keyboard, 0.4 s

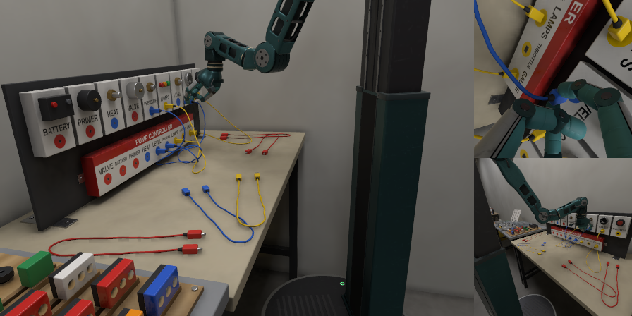R -184 171 1293, -68 71 21, -68 -71 21, 23, tips 0 27 114, 14 8 151, -14 8 151. Base. Camera 372, -1 30 95, 100 5 0

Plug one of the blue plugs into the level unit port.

> a13 w4 q1 x15
